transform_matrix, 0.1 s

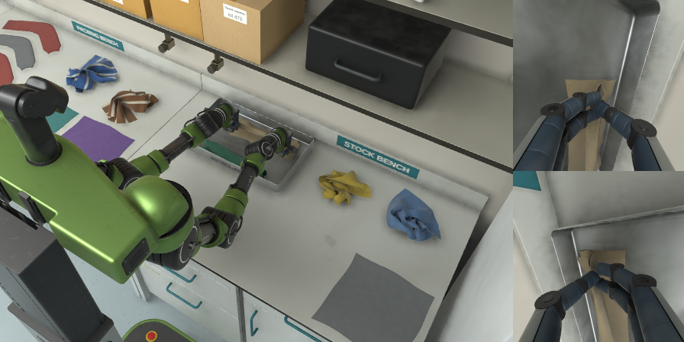R 830 -103 58, 57 0 -82, -82 4 -57, 0, tips 0 -8 145, 12 5 146, -12 2 146. L 829 124 62, 58 0 -81, 81 6 58, 0, tips 0 2 144, 12 -5 146, -12 -3 146. Base. Camera -282 -699 1437, 53 35 -77, 54 -84 -1
right matrix: -0.035 -0.819 0.573 0.830 -0.999 0.045 0.002 -0.103 -0.027 -0.572 -0.820 0.058; gripper: 0.000; thumb: 0.000 -0.008 0.145; index: 0.012 0.005 0.146; middle: -0.012 0.002 0.146
left matrix: -0.050 0.813 0.580 0.829 0.998 0.059 0.003 0.124 -0.032 0.579 -0.815 0.062; gripper: 0.000; thumb: 0.000 0.002 0.144; index: 0.012 -0.005 0.146; middle: -0.012 -0.003 0.146
base: 0.000 0.000 0.000

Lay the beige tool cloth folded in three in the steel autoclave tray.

right matrix: -0.036 -0.835 0.549 0.824 -0.999 0.043 -0.001 -0.103 -0.022 -0.549 -0.836 0.044; thumb: 0.000 0.014 0.133; index: 0.012 -0.011 0.138; middle: -0.012 -0.014 0.138
left matrix: -0.051 0.829 0.557 0.820 0.998 0.061 0.000 0.124 -0.034 0.555 -0.831 0.047; thumb: 0.000 -0.017 0.132; index: 0.012 0.011 0.138; middle: -0.012 0.011 0.138
